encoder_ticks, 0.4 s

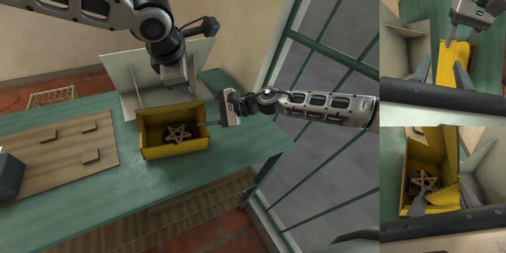R joints 60 59 -84 98 -43 23 57, 498 -131 946, 39 82 -43, 74 1 67, 61. L joints 122 6 -118 96 95 -44 -9, 484 -83 1085, 42 -32 -85, -88 8 -47, 45. Torso joints 460. Base. Head -12 49. Camera 116 -16 1330, 65 -14 -75, -21 -98 0
2731,2715,1087,3159,1563,2312,2698,61,3440,2121,707,3135,3132,1549,1947,45,460,0,0,2048,1912,2601

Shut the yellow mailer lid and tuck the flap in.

2736,2715,1084,3160,1560,2312,2703,51,3442,2109,678,3162,3097,1581,1999,49,458,0,0,2048,1913,2601
